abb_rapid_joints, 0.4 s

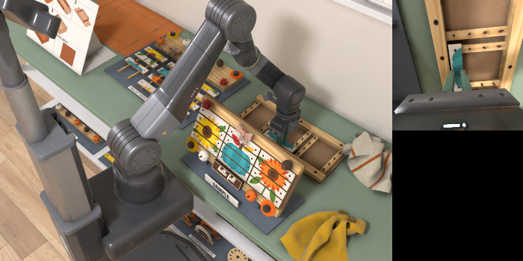R joints 4 54 86 0 40 77, 564 -102 40, 0 0 -100, 99 14 0, 14. Torso joints 495. Base. Camera -300 -776 1229, 41 55 -73, 79 -61 -2
MoveAbsJ [4.2,53.6,86.3,0.0,40.0,77.5], vmax, fine, tool0;
g_MoveTo 13.9;
Set_torso [494.7];
Set_base [0.0,0.0,0.0];

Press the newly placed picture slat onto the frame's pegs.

MoveAbsJ [3.3,50.0,87.3,-0.3,42.6,78.7], vmax, fine, tool0;
g_MoveTo 38.9;
Set_base [0.1,0.0,0.0];
